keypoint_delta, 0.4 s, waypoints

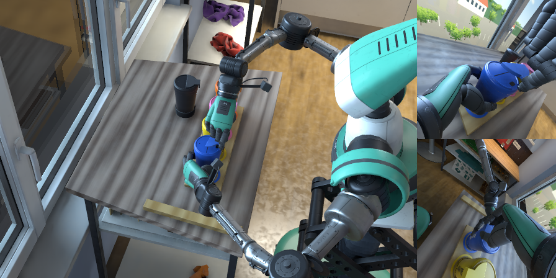R 104 1153 1088, 0 100 0, -29 0 -96, 6, tips 17 35 123, 15 68 125, 7 45 63, -10 43 56, -22 42 51. L 60 1251 1098, 43 42 80, 88 0 -47, 60, tips 15 -10 124, 24 -86 125, 7 -85 125, -10 -43 56, -22 -42 51. Base. Camera 1333, 4 72 69, 100 -5 0

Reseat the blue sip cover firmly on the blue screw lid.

R500500500498500494501500506t501519492i506468488m500500500r500500499l500500500 L500500500503501497496501502t500501500i499499500m500499500r500500500l501501501 B500500500
